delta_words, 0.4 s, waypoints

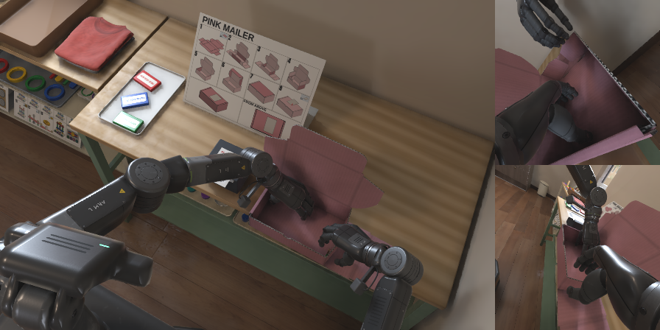R 229 1095 435, -22 97 12, -57 -23 79, 42, tips 15 19 124, 21 76 126, 4 76 125, -13 75 122, -28 78 110. L 134 1167 596, 9 98 15, -88 0 48, 83, tips 16 2 125, 21 -96 125, 4 -96 126, -12 -97 121, -27 -96 107. Base. Camera 1924, 1 84 54, 100 -1 0

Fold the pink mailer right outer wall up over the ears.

R right 22 down 9 near 61 tipaway 8 cw 14 open 23t500488500i500511500m500512500r500512500l501510500 L left 3 down 11 tipaway 0 close 15t505492501i499508501m500500500l500498500 B500500500
